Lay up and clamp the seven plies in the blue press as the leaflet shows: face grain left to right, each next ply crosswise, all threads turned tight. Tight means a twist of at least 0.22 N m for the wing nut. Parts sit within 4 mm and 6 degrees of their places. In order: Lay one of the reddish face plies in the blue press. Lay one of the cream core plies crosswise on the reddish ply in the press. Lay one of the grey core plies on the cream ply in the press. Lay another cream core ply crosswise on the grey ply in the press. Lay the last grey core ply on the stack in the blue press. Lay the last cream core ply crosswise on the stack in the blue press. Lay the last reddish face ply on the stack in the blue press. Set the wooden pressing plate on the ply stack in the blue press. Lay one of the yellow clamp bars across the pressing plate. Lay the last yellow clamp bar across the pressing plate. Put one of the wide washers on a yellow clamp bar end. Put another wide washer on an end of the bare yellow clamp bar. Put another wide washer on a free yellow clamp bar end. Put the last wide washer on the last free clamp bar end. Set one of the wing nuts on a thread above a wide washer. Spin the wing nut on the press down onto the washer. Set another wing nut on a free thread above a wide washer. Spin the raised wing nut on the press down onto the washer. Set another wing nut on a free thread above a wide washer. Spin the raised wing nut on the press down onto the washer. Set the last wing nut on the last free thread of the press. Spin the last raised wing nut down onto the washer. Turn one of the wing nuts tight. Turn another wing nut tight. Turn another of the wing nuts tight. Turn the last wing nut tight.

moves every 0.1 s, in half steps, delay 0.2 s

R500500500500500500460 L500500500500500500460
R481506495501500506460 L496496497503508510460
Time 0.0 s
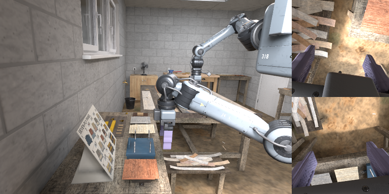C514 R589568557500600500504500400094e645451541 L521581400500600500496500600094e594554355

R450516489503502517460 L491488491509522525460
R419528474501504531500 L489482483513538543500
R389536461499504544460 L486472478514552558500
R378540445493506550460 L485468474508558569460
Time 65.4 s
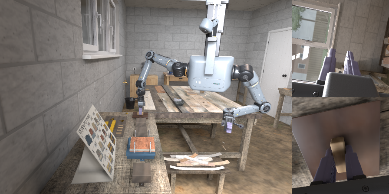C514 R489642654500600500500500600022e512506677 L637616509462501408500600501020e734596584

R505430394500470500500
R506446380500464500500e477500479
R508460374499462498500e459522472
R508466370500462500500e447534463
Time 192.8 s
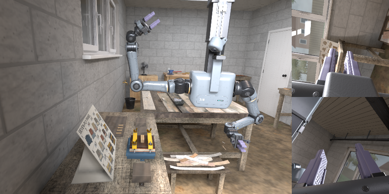C514 R514439561578441481443443442055e482560585 L662646503487501401499600501020e736626601

R428488625461492483500
R427498623460492481500
R423512621462490480500
R428520609465490483500
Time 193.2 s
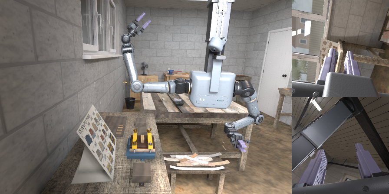C514 R499436589570428505437436456055e483562579 L662646503487501401499600501020e736626601

R455516566478494489500
R485506522
hold
hold
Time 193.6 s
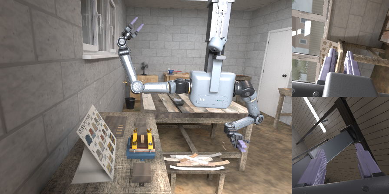C514 R486439607561425524433434466055e484563574 L662646503487501401499600501020e736626601

hold
hold
R502498499
hold
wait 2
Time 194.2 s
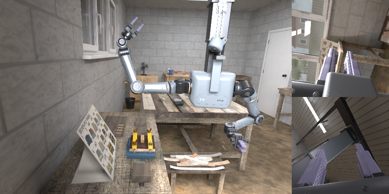C514 R486439607561425524433434466055e484563574 L662646503487501401499600501020e736626601

R467518548484496493500
R432538595469494485500
R419552609464492481500
R419560605464490481500
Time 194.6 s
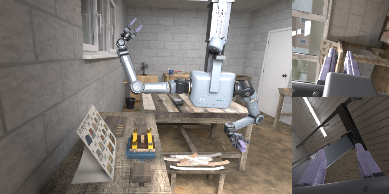C514 R481441614558425531431434470055e484563573 L662646502487501401499600501020e736626601

R420568599464490481500
R422578594464492481500
R423584588464492481500
R422590582464490481500e506486478
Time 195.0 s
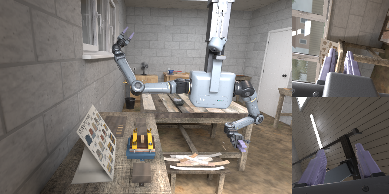C514 R464455637544429554423439482055e485563569 L662646503487501401499600501020e736626601

R425598574462490482500e505486476
R428606563464490481500
R429610558465488483500
R430614555465488483500
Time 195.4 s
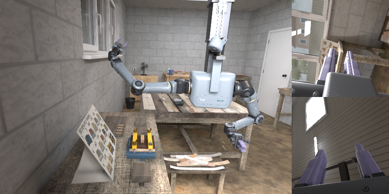C514 R447476654531441575416447493055e486561565 L662646503487501401499600501020e736627601

R431618545464490481500
R436624533464490481500
R438628525465488483500
R440630520465488483500
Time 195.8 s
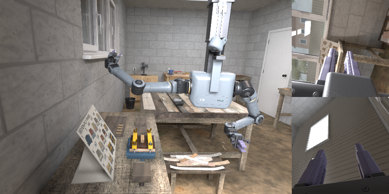C514 R431502665517460590409458498055e486560563 L662646503487501401499600501020e736627601

R443630509465488483500
R447634500465488483500e505482488
R449636492465488483500e503484489
R453636485465488483500
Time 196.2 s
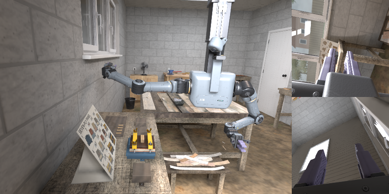C514 R419531668505483598405470499055e487559561 L662646503487501401499600501020e736627601

R456634474464486485500
R460632465464486485500
R461632455463486484500
R465632449463486484500
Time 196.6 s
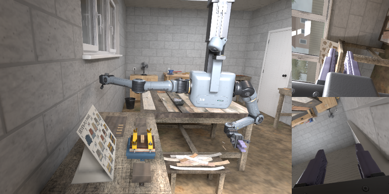C514 R408561664494509599402482496055e488557560 L662646503487501401499600501020e736627601

R470626439464486485500
R474622430464486485500
R478620419463486484500
R480614415463484484500
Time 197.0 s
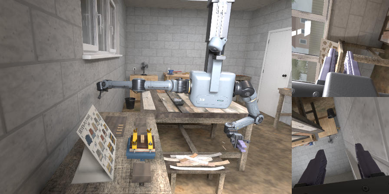C514 R401589651487536592401492489055e488555560 L662646503487501401499600501020e736627601

R484608406463484486500
R487600399464484488500
R491586402466486489500e499486503
R495572409471488489500e498484505
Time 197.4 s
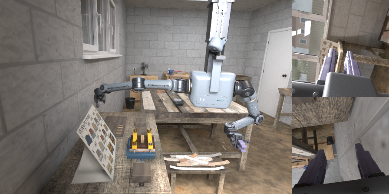C514 R397614631482561577402498479055e488554560 L662646503487501401499600501020e736627601

R498556419474488490500e499490507
R501542428477488492500
R501536433480490493500
R502536430480492493500
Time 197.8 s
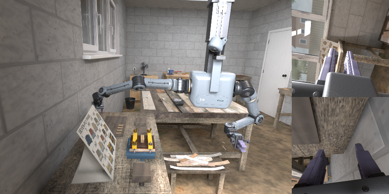C514 R396629612481577561405501470055e488552561 L662646503487501401499600501020e736627601

R503536432480492493500
R502534437481492495500
R501520461487494498500
R499506487495498498500
